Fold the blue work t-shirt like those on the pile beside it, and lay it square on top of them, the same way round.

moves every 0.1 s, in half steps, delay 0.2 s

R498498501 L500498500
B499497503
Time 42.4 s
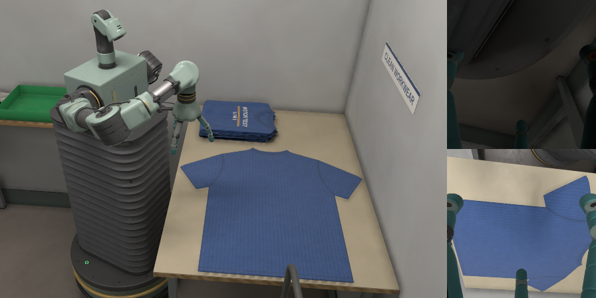C536 R479710552500600500546500589142t500418647i571541647m429541647e430669506 L432896674511599494431512572142t500582647i571459647m429459647e395779702

B496489510
B492477520
B489464531
B486453540
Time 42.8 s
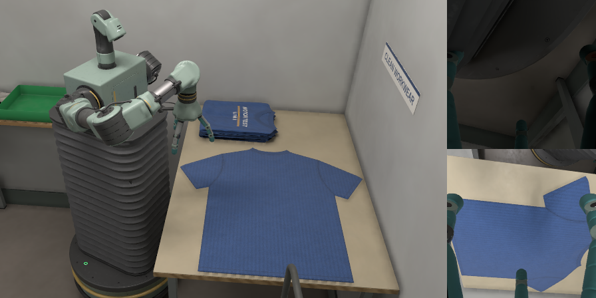C536 R480710553500600500545500589142t500418647i571541647m429541647e430669505 L430896673510599494430511570142t500582647i571459647m429459647e393779700

B483445547
B482440551
B481436555
B481435556
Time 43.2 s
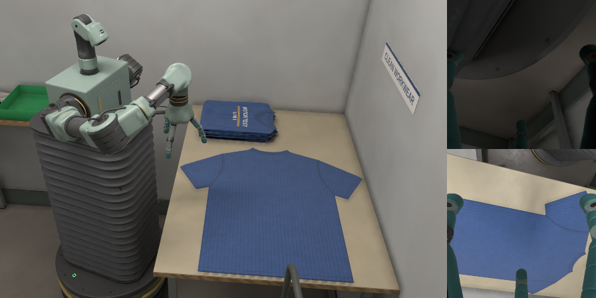C536 R472709547500600500534500594142t500418647i571541647m429541647e430669496 L409896661511599496422511562142t500582647i571459647m429459647e372779686

B481436556
B483439553
B484445548
B486453540
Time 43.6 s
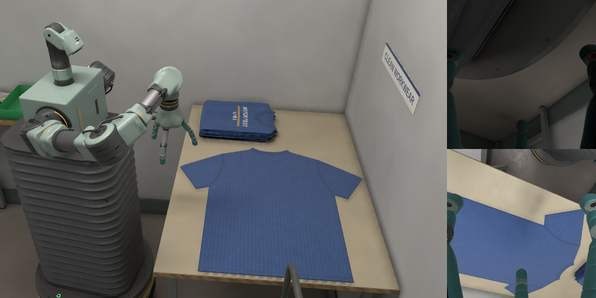C536 R466710540500600500519500598142t500418647i571541647m429541647e432669483 L385896643512599498413512549142t500582647i571459647m429459647e345779662

B488463532
B492474522
B496487512
L499500503
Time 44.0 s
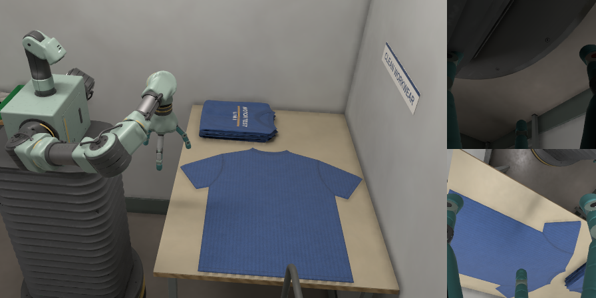C536 R462710533500600501508499600142t500418647i571541647m429541647e435669473 L371896628512599500409511539142t500582647i571459647m429459647e327779640

hold
hold
hold
hold
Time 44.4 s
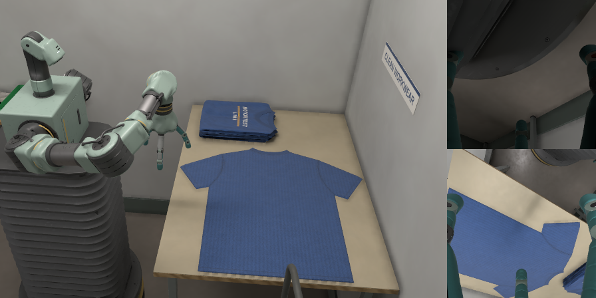C536 R463710535500600500506500600142t500418647i571541647m429541647e436669472 L370896627512599499408511538142t500582647i571459647m429459647e324779636

hold
hold
hold
hold
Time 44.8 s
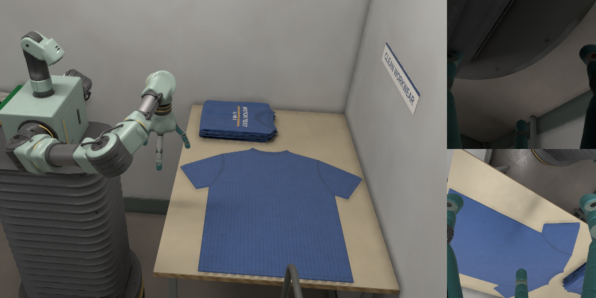C536 R462710534500600500506500600142t500418647i571541647m429541647e436669472 L369896626512599499408511538142t500582647i571459647m429459647e324779636

hold
hold
R499498498 L499494507
R501500497 L502490517501500502500
R502502495500502500500 L504486529500498504500
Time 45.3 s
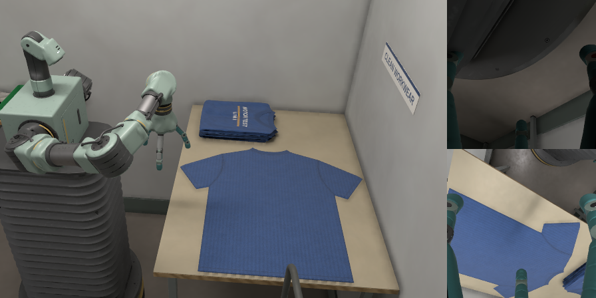C536 R462710534500600500506500600142t500418647i571541647m429541647e436669472 L369896626512599499408511538142t500582647i571459647m429459647e324779636

R503504494 L506482537
R504506491500504500500 L509476547500496504500
R505506488500504500500 L512470552499496507500
R506508486500506500500 L518464563500496509500
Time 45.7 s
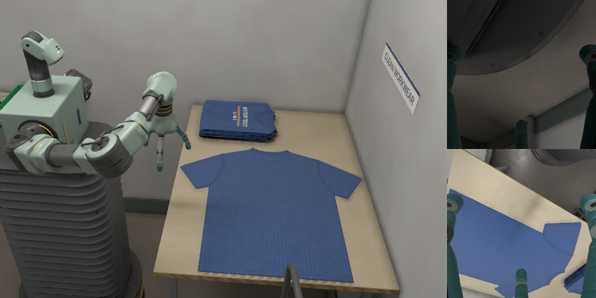C536 R463710533500600500507500600142t500418647i571541647m429541647e436669471 L370894631510599500408510537142t500582647i571459647m429459647e324779639

R508510485500506500500 L520458567500496509500
R509512484500506500500 L523452569500494509500
R511512483500506500500 L526444566501494511500
R512514480500508500500 L531436558500494509500
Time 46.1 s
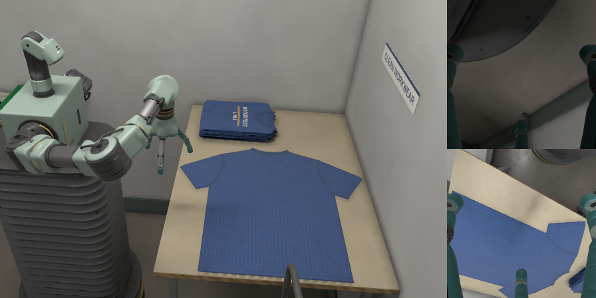C536 R464712531500600500510500599142t500418647i571541647m429541647e435671470 L373888641506600500406505535142t500582647i571459647m429459647e324777647

R515516476500508500500 L536428551499494507500
R514516475499508498500 L544418544500494504500
R515516474499508498500 L554412537499494503500
R514516475499508498500 L563406532
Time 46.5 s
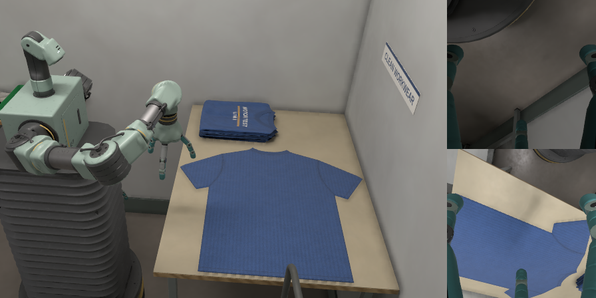C536 R467715528500600500514500599142t500418647i571541647m429541647e435672468 L378878650501600500405501531142t500582647i571459647m429459647e325773656

R515518476500510500500 L568402530500496500500
R515518476500510500500 L573398527500496500500
R515518474500510500500 L577394525500494500500
R515518474500508500500 L577392520500494500500
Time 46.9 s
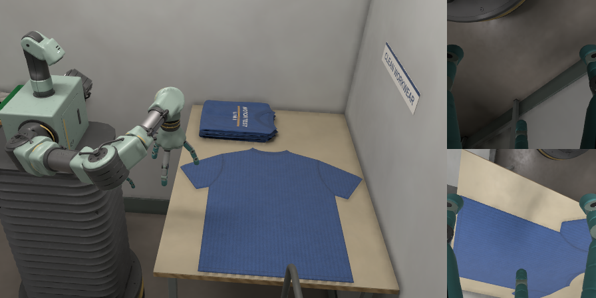C536 R469718524500600500519500598142t500418647i571541647m429541647e434674465 L388863656500600500404500529142t500582647i571459647m429459647e327771664

R515516474500508500500 L576390516e549496542
R518516479500508500500 L581386525502498499500
R499494519498498501500 L497504499498498501500 B500500501
hold
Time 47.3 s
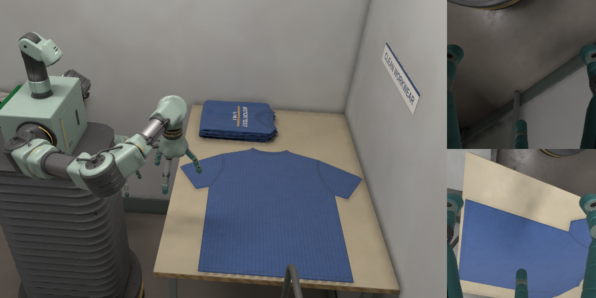C536 R472721518500600501524499597142t500418647i571541647m429541647e433677463 L396852657500600500403500526142t500582647i571459647m429459647e331769669

hold
hold
hold
Le500506491
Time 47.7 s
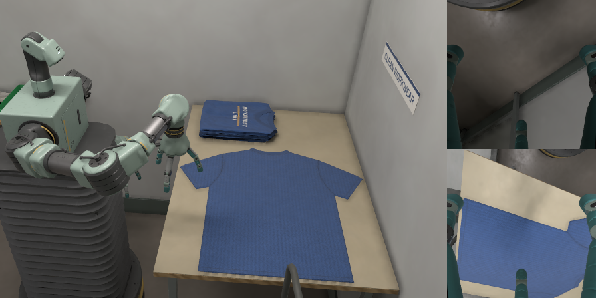C536 R472721520499600500522500597142t500418647i571541647m429541647e434676464 L396852656499600499403500525142t500582647i571459647m429459647e330770669

Le497510481
Le495514473
hold
hold
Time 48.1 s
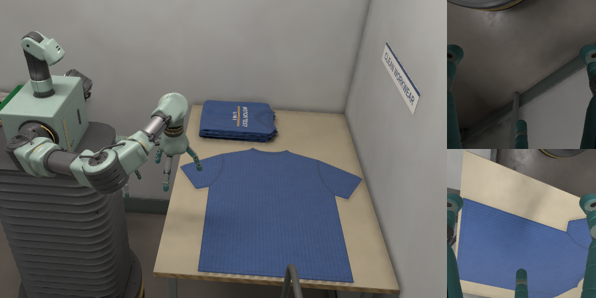C536 R471720521500600500522500597142t500418647i571541647m429541647e434676464 L395852657500600499403500525142t500582647i571459647m429459647e330770668

hold
hold
hold
R497498504502496499500
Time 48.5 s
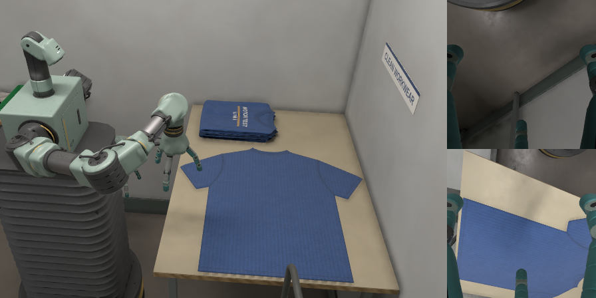C536 R471720521500600500522500597142t500418647i571541647m429541647e434676464 L395852657500600499403500525142t500582647i571459647m429459647e329771665

R498500505504494498500
R498502508504488498500
R498504510505486497500
R499506514505480497500
